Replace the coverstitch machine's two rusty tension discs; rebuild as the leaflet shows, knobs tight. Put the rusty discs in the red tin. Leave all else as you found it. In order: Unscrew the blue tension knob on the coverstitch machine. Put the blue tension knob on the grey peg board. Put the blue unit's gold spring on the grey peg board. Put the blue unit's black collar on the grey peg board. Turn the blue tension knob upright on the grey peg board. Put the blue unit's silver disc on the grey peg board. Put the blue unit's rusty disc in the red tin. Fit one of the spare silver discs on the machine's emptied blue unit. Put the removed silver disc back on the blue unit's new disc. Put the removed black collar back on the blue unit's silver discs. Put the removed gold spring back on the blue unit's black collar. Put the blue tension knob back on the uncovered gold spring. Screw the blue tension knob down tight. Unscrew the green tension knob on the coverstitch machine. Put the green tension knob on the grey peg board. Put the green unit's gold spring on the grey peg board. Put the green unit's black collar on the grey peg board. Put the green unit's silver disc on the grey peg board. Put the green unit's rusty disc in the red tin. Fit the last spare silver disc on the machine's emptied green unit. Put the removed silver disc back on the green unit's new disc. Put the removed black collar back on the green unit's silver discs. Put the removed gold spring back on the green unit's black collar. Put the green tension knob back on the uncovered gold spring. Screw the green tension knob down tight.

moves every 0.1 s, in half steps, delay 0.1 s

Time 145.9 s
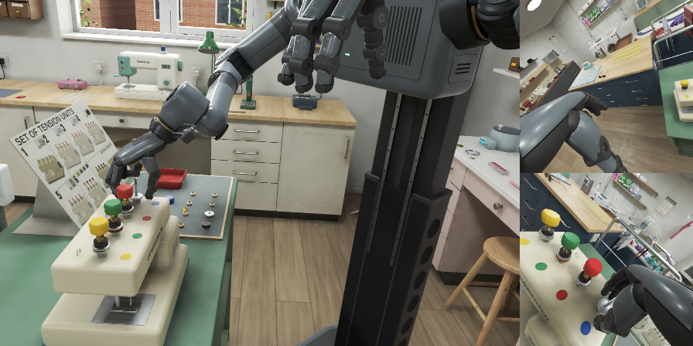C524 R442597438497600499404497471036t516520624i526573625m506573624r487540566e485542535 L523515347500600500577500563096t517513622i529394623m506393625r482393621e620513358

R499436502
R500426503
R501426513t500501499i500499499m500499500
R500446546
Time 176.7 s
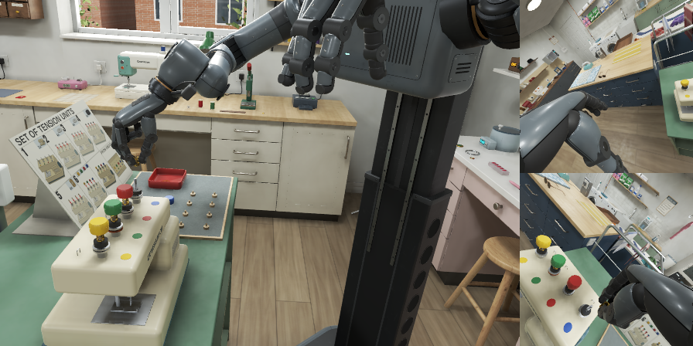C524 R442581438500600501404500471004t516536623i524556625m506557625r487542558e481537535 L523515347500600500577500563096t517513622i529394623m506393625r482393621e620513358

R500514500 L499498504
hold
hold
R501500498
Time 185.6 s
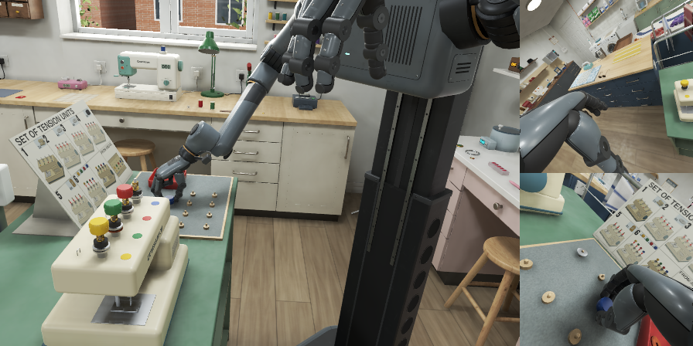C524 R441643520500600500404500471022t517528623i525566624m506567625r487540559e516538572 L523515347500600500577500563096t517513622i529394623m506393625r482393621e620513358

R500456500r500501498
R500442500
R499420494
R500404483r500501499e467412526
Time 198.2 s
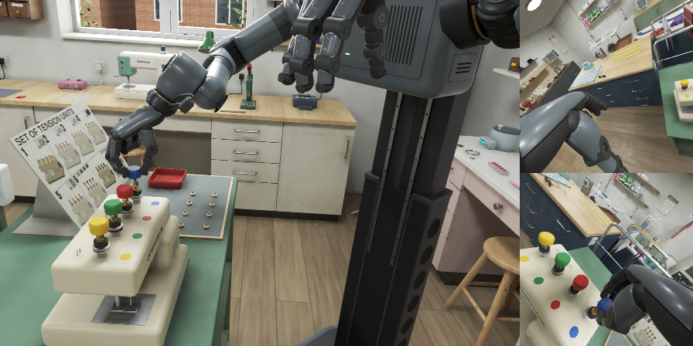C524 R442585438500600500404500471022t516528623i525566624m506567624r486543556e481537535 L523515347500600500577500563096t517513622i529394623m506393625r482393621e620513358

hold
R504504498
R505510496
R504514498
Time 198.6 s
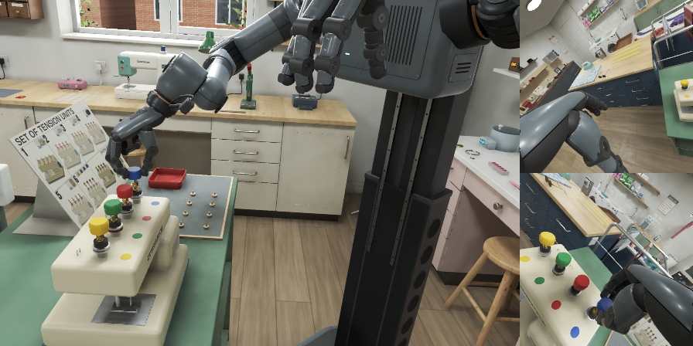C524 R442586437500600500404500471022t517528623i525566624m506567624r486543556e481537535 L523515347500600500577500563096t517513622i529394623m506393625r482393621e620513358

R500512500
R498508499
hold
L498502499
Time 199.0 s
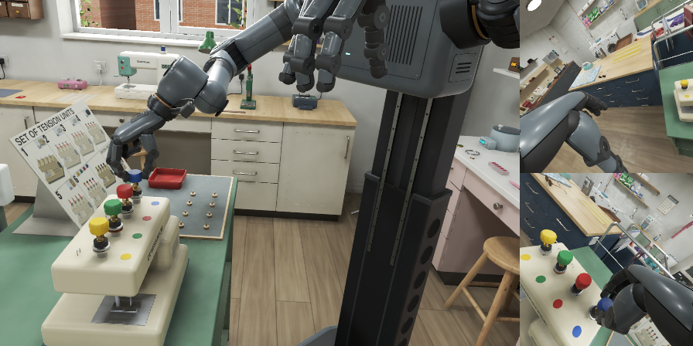C524 R442587437500600500404500471021t517528623i525566624m506567624r486543556e482538535 L523515348500600500577500563096t517513622i529394623m506393625r482393621e620513358

hold
hold
R500500500
R500494500
R500490500
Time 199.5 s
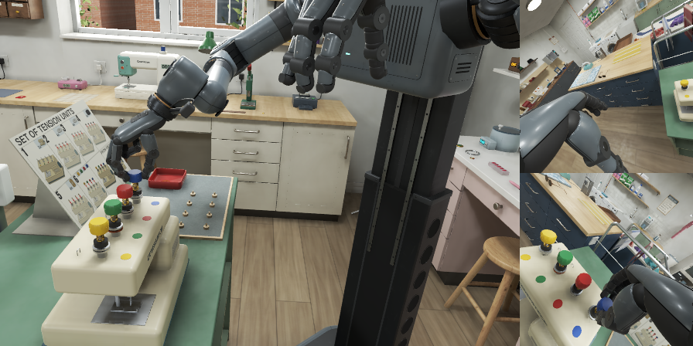C524 R442587438500600500404500471022t517528623i525566624m506567624r486543556e482538535 L523515348500600500577500563096t517513622i529394623m506393625r482393621e620513358

R500484500
hold
hold
hold
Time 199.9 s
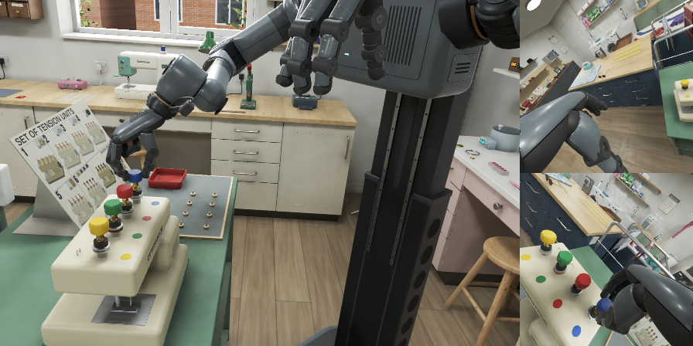C524 R442585437500600499404500471022t517528623i525566624m506567624r486543556e481537535 L523515347501600500577500563096t517513622i529394623m506393625r482393621e620513358

R502500501
hold
hold
R499502502 L497500500
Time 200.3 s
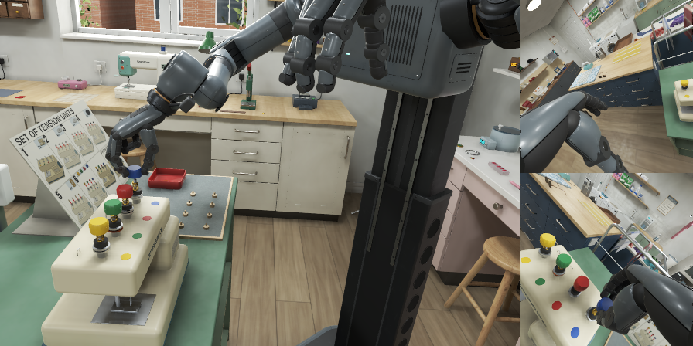C524 R442584437500600500404500471022t517528623i525566624m506567624r486543556e481537535 L523515347500600500577500563096t517513622i529394623m506393625r482393621e620513358

hold
R503500500 L503498500
R503500500 L503500500
hold
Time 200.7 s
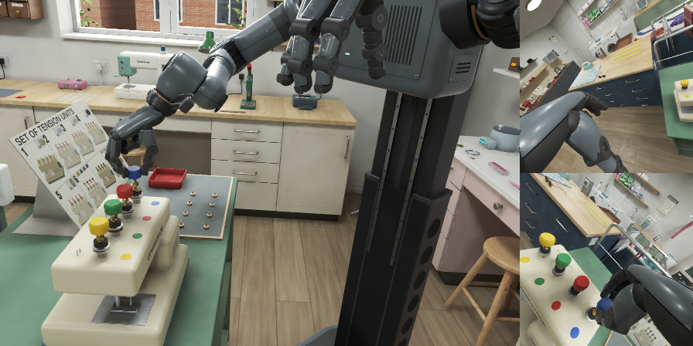C524 R442585437500600500404500471022t517528623i525566624m506567624r486543556e481537535 L523515347500600500577500563096t517513622i529394623m506393625r482393621e620513358

hold
R499506502
R499512502
R499516502
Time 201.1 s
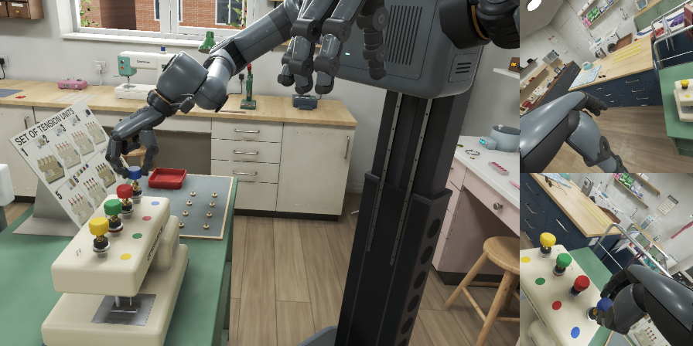C524 R442585438500600500404500471022t517528623i525566624m506567624r486543556e482538535 L523515347500600500577500563096t517513622i529394623m506393625r482393621e620513358

R497512500
R497508500
hold
hold
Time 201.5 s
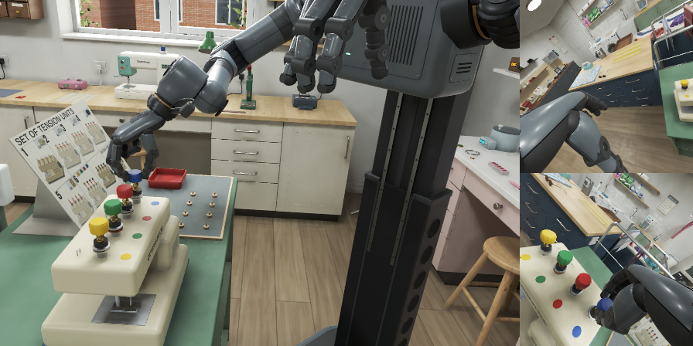C524 R442587437500600500404500471022t517528623i525566624m506567624r486543556e482538535 L524515347500600500577500563096t517513622i529394623m506393625r482393621e620513358

R497502500
R497494500
R497490500
R497486500
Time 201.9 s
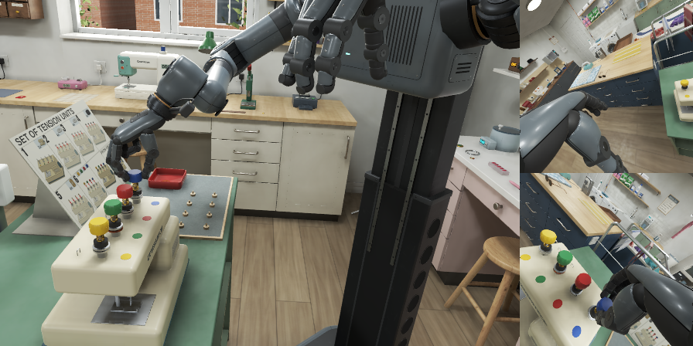C524 R442586438501600500404501471022t517528623i525566624m506567624r486543556e482538535 L523515347500600500577500563096t517513622i529394623m506393625r482393621e620513358

R497486500
R497486500
hold
hold
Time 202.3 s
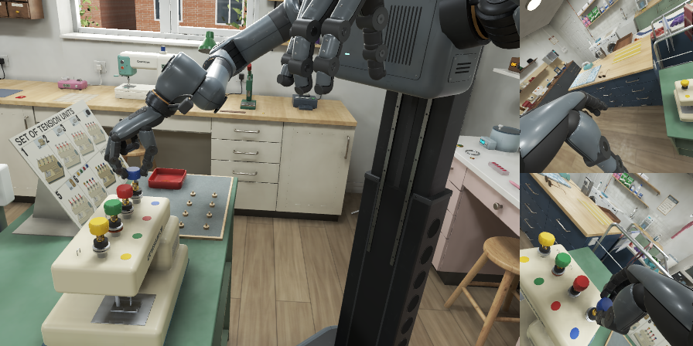C524 R442585438500600500404500471022t517528623i525566624m506567624r486543556e481537535 L523515347500600500577500563096t517513622i529394623m506393625r482393621e620513358

L500500500
hold
hold
hold
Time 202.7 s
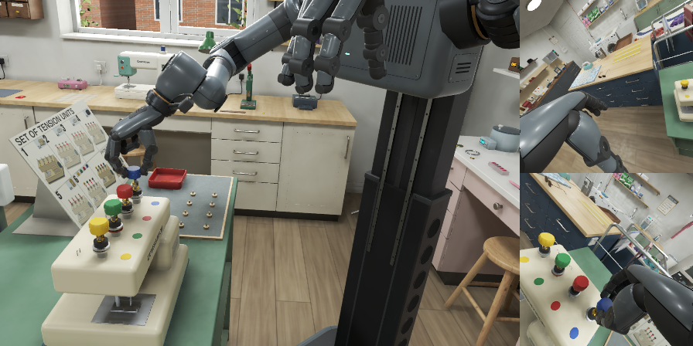C524 R442585438500600500404500471022t517528623i525566624m506567624r486543556e481537535 L523515347500600500578500563096t517513622i529394623m506393625r482393621e620513358

Rt500515496i500497500
hold
hold
R501506498
R502512497
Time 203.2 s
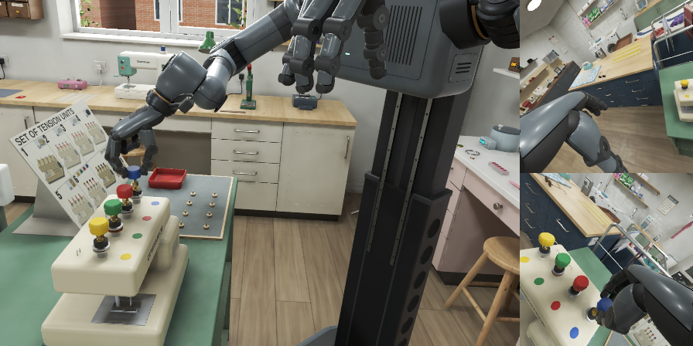C524 R442585438500600500404500471022t517528623i525566624m506567624r486543556e481537535 L523515347500600500577500563096t517513622i529394623m506393625r482393621e620513358

R502514497
R498512499
hold
R496506499
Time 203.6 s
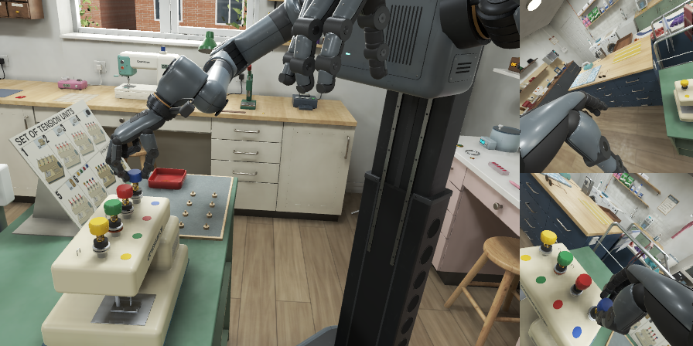C524 R442587437500600500404500471022t516528623i525565624m506567624r486543556e482538534 L523515348500600500578500563096t517513622i529394623m506393625r482393621e620513358

hold
hold
R496500499e494494501
R496494499
R497490498
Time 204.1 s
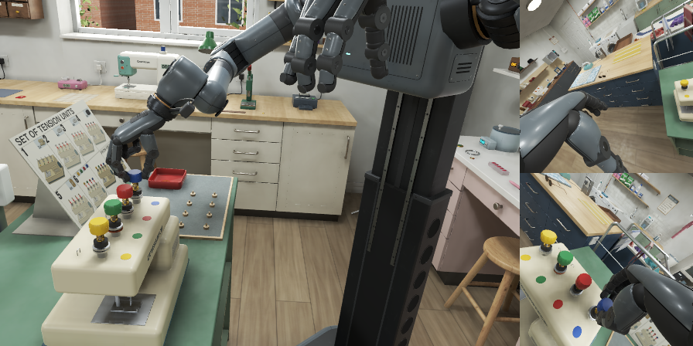C524 R442587437501600500404501471022t516528623i525565624m506567624r486543556e481538535 L523515347500600500577500563096t517513622i529394623m506393625r482393621e620514358

R497484498
hold
hold
hold
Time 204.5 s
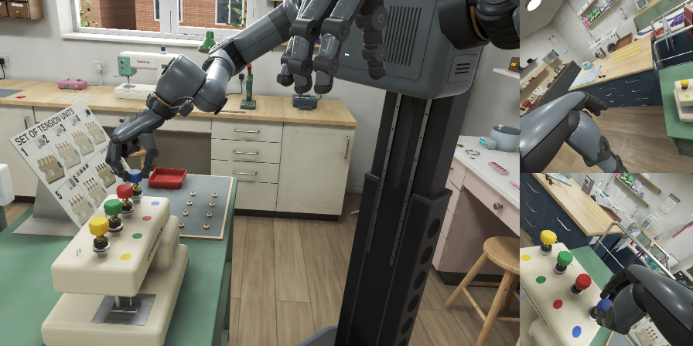C524 R442585437501600500404500471022t516528623i525565624m506567624r486543556e481537534 L523515347501600500577500563096t517513622i529394623m506393625r482393621e620513358

R500498503
R499500502
hold
hold
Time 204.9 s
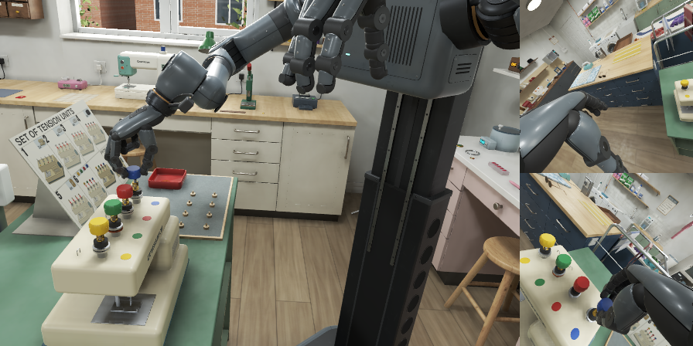C524 R442585437500600500404500471022t516528623i525565624m506567624r486543556e481537535 L523515347500600500577500563096t517513622i529394623m506393625r482393621e620513358

L499500502
R502498501
L501500498
R500500500
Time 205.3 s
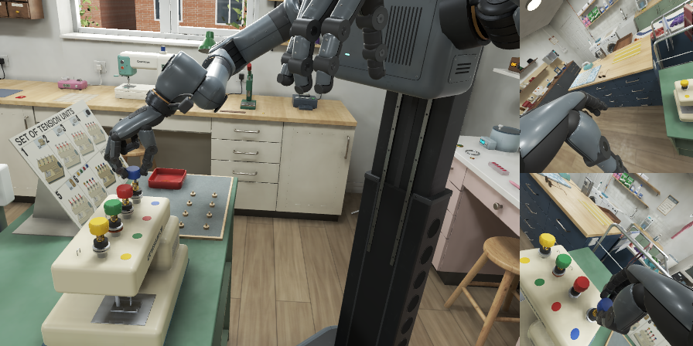C524 R442584437500600500404500471022t516528623i525565624m506567624r486543556e481537535 L523515347500600500577500563096t517513622i529394623m506393625r482393621e620513358

hold
R500502500
R502506504
R505512506
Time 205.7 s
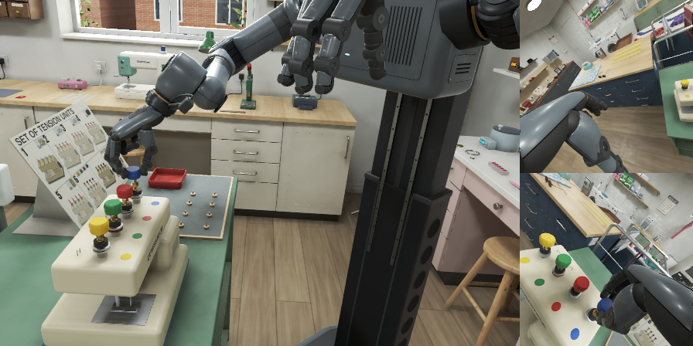C524 R442585437500600500404500471022t516528623i525565624m506567624r486543556e481537535 L523515347500600500577500563096t517513622i529394623m506393625r482393621e620513358

R504514505
R499512502t502515496i500496499
R498512503
R498510503 L499500502
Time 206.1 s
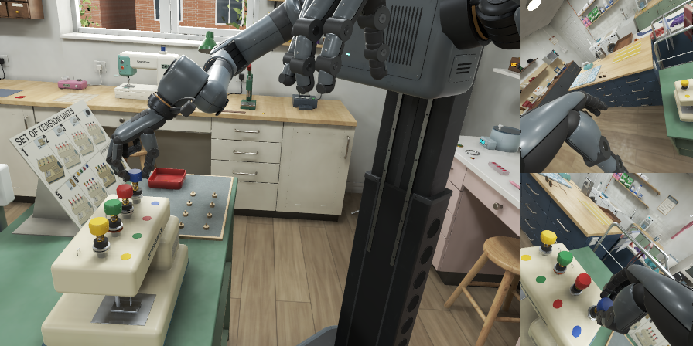C524 R442587437500600499404500471021t517528623i525566624m506567624r486543556e482538535 L523515347500600500577500563096t517513622i529394623m506393625r482393621e620513358

hold
R497506505 L496500502
hold
R497500505
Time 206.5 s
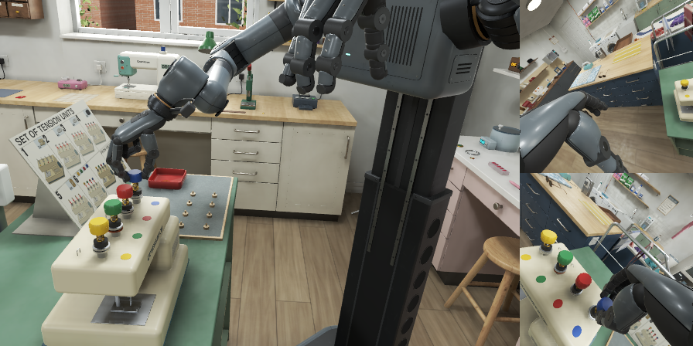C524 R442587438500600499404500470021t517528623i525566624m506567624r486543556e482538535 L523515347500600500577500563096t517513622i529394623m506393625r482393621e620513358

R498494506
R497490505
R497486505
R499484504
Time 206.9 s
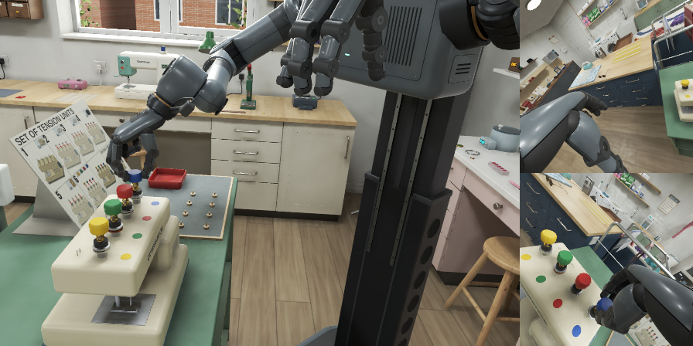C524 R442586438501600500404501471022t518528623i525566625m506567624r486543556e481537536 L523515347501600500577500563096t517513622i529394623m506393625r482393621e620514358

R498486503
hold
hold
R500500497 L501500498
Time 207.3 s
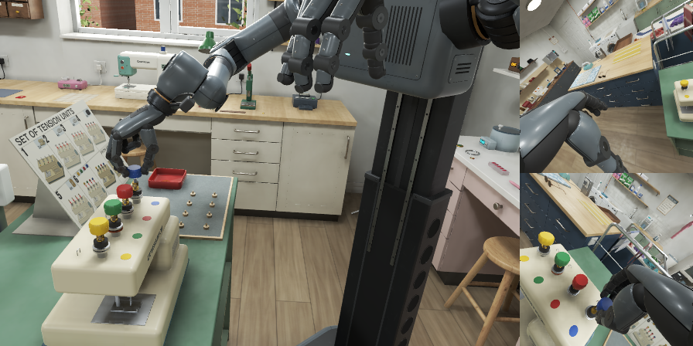C524 R442584439500600500404500471022t518529623i525566625m506568624r486543556e481537536 L523515348500600500578500563096t517513622i529394623m506393625r482393621e620513358

hold
hold
hold
hold
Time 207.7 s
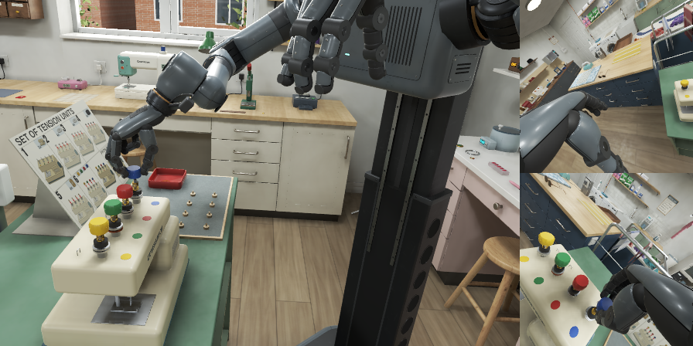C524 R442585438500600500404500471022t518529623i525566625m506568624r486543556e481537536 L523515347500600500578500563096t517513622i529394623m506393625r482393621e620513358

hold
Rt500514496
hold
hold
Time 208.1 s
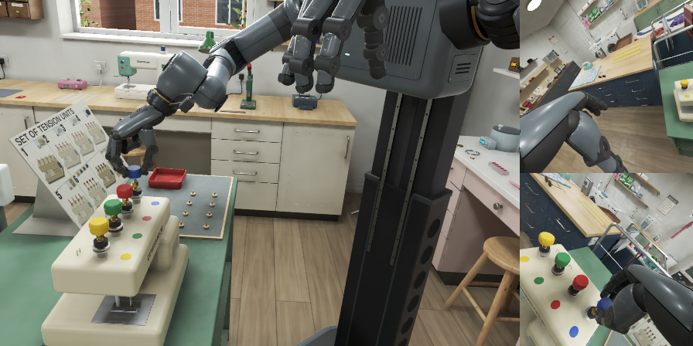C524 R442585438500600500404500471022t517529623i525566625m506568624r486543556e481537536 L523515347500600500577500563096t517513622i529394623m506393625r482393621e620513358

R504504498 L500500500
R505508496
R504510498
R501510498
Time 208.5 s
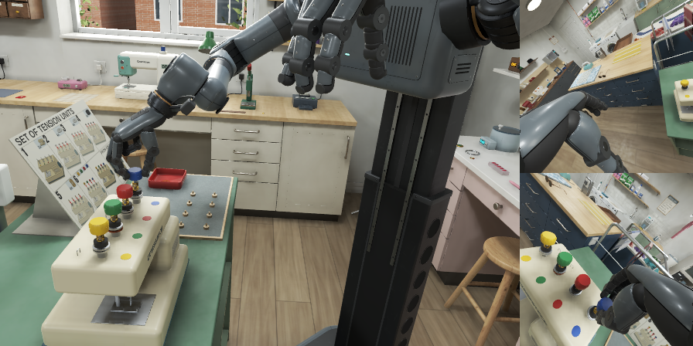C524 R443586437500600500404500471021t517529623i525566625m506568624r486543556e482538535 L523515347500600500577500563096t517513622i529394623m506393625r482393621e620513358

hold
R500502500
hold
hold
R500502500500522500500
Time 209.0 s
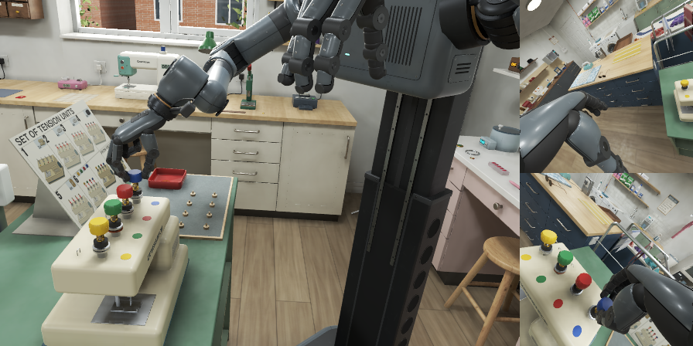C524 R442587437500600500404500471021t517529623i525566624m506568624r486543556e482538535 L523515347500600500577500563096t517513622i529394623m506393625r482393621e620513358

R500502500500548500500e504522459
R498502499500564500500
R498502499500572500500t500510497i500496499m500492497
R500502500501566498500t500503499i500499499m500497499
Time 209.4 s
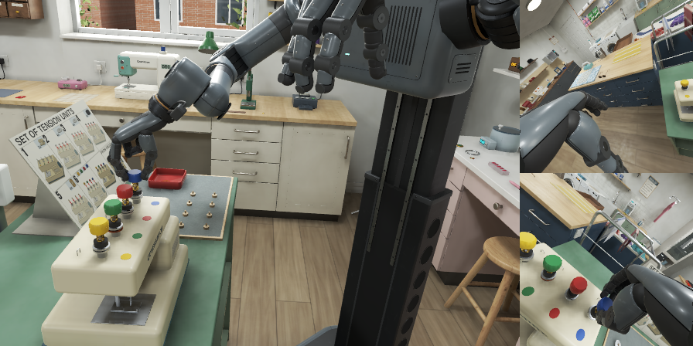C524 R442587437500600499400500506021t517529623i525566624m506568624r486543556e483544524 L523515347500600500577500563096t517513622i529394623m506393625r482393621e620513358

R499502502501556498500t500499500i500501500m500501500
R502502501502532501500i500501500m500501500
R502502501502506501500t500498500i500502500m500502500
R499502504500468500500t501498500i500503500m500502500e488484535
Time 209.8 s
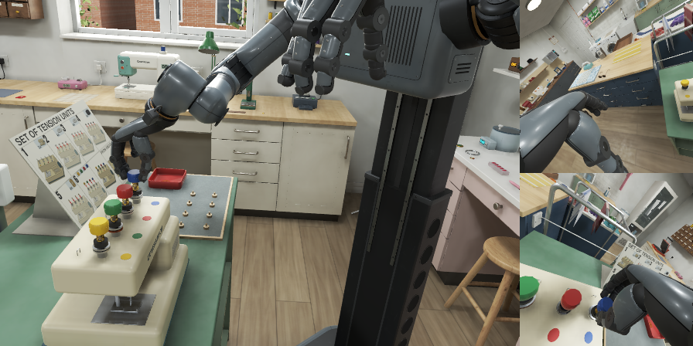C524 R442587437500600500407500538025t516527623i525568624m506570625r486543556e485547517 L523515347500600500577500563096t517513622i529394623m506393625r482393621e620513358

R499502504500434500500t500494500i500505500m500504500r500499502
R501500506500408500500m500503500r500499505
R500498503500394500500m500501500r500499505e486446597
R502498501499388502500m500499500r500499506
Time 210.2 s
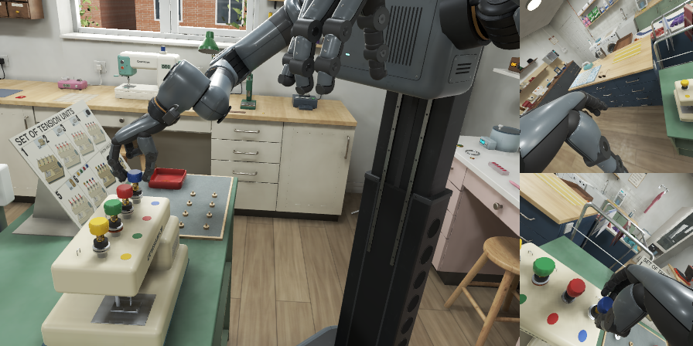C524 R442587438501600501401501487034t517522623i526572624m506574625r487541560e482539533 L523515347500600500577500563096t517513622i529394623m506393625r482393621e620513358

R503498500497388500500r500499505
R503498500498390499500r500499504
R503498500498392499500r500500503e471414528
R499496502497402500500
